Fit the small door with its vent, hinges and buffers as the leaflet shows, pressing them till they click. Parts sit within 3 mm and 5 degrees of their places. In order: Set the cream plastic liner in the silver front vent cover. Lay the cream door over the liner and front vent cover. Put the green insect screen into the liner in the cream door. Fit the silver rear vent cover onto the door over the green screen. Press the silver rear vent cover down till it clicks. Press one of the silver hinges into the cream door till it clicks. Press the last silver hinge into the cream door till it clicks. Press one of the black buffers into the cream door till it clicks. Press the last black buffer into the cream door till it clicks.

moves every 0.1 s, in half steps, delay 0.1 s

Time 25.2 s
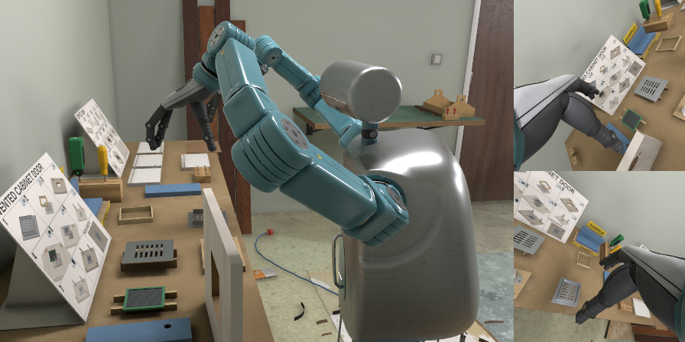C517 R480565599500600500402500519096t515488623i521606624m504606625e549552641 L463557488500600500598500480096t515512623i521394624m504394625e505543421

hold
R502494500 L502494500e494502503
R502482500e488502499 L504482500e487502507
R504466500500500502500e480498496 L504466500e483496512
R504454500e479490492 L502454500500500502500e483486516
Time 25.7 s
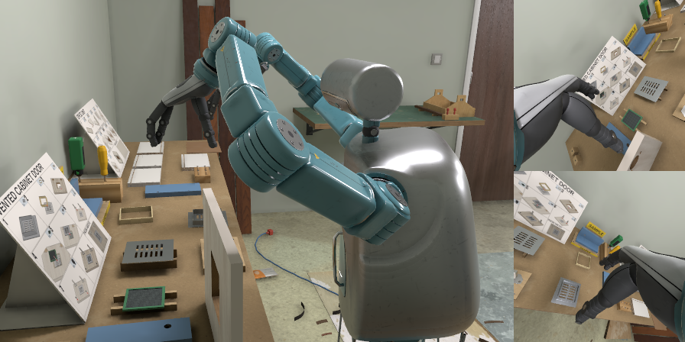C517 R481562599500600500402500519096t515488623i521606624m504606625e548552641 L464554488500600500598500480096t515512623i521394624m504394625e504543422

R502444500e481476486 L502444500e486478519
R500450498e487472487 L502450500e491474517
R500458500e493472489 L500460500e495474512
R500462500e493474491 L498462500e497474510
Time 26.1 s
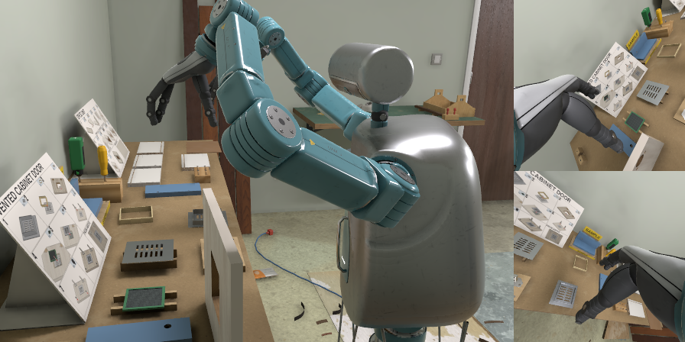C517 R481551599499600500402499519096t515488623i521606624m504606625e544548639 L464543488499600500598501480096t515512623i521394624m504394625e501539426

R500460500e493472491 L498458500e497470512
R498456500e493468489 L500456500e497468512
R498456500e493468489 L500458500e497470512
R498458500e493470487 L498458500e495472514
